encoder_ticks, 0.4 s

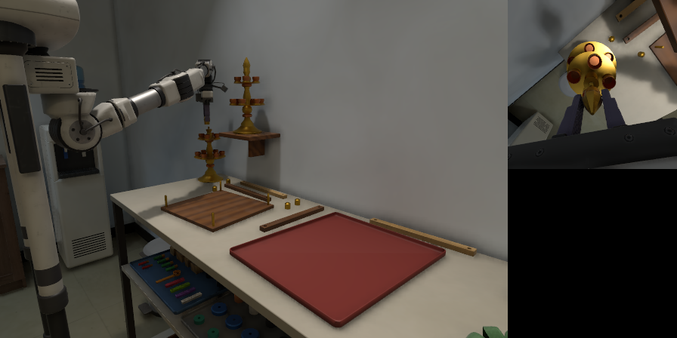R joints -5 109 -89 42 102 -104 -107, 832 302 287, 0 0 -100, -40 -92 0, 29. Torso joints 601. Base. Camera 58 -953 387, 62 75 -22, 77 -64 -1
1995,3283,1031,2532,3213,864,825,29,601,0,0,2048

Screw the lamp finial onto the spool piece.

2001,3267,1031,2538,3201,878,813,15,601,0,0,2048
